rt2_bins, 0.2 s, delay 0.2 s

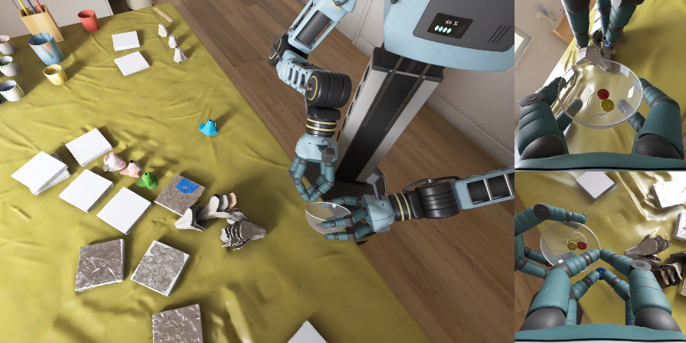R 450 -234 904, 59 8 -80, 23 -97 7, 0, tips 19 -7 130, 19 6 130, -19 11 132, -19 -9 132. L 483 -171 857, 29 -86 -41, -77 3 -63, 93, tips 18 55 132, 19 -54 132, -19 -35 132, -19 34 132. Camera 754 -287 1426, -52 -11 -84, -26 96 3

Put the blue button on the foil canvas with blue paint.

0 134 91 125 130 127 111 255 128 128 128 128 128 128 128 128 128 128 128 128 126 128 127 122 147 137 78 128 128 128 128 128 128 128 128 128 128 128 128
